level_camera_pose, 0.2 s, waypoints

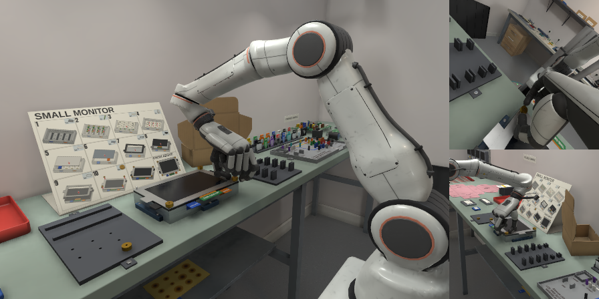R 26 300 766, 4 100 -2, 89 -5 -45, 12, tips 25 43 154, 25 90 156, 9 63 94, -14 60 82, -31 58 74. Base. Camera 339, 0 25 97, 100 2 0
R507575442504600498589495455012t500500500i500500500m500500500r500500500l500500500 B500500500

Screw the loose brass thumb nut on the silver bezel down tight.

R507575442505600499599495484015t500497501i500501500m500500509r501498509l501498508 B500501501
